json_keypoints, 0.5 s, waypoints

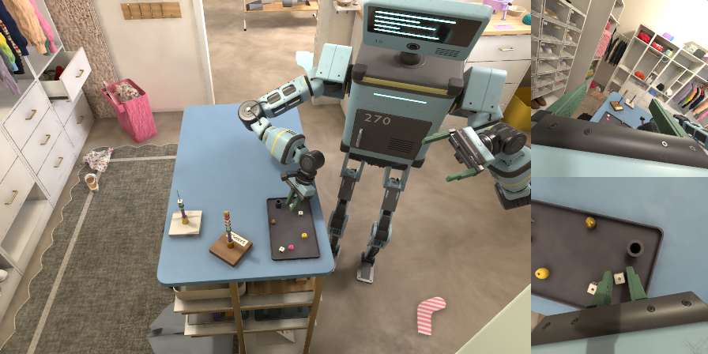R 389 -286 22, 28 -24 -93, -64 -76 0, 25. L 445 118 430, 60 -80 -7, -76 -59 27, 110. Base. Camera 1242 -81 1046, -67 -24 -71, -34 94 -1
{"right": {"points": [355.3, -257.2, 133.5, 404.1, -268.8, 22.2, 374.8, -303.5, 22.2]}, "left": {"points": [373.2, 213.1, 438.4, 396.0, 78.9, 447.4, 494.4, 156.2, 412.2]}, "base": [0.0, 0.0, 0.000]}

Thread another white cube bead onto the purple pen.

{"right": {"points": [354.8, -255.9, 133.2, 399.1, -273.7, 22.1, 379.4, -297.0, 22.2]}, "left": {"points": [373.1, 213.1, 438.5, 395.9, 78.9, 447.5, 494.3, 156.2, 412.3]}, "base": [-0.1, -0.1, 0.000]}
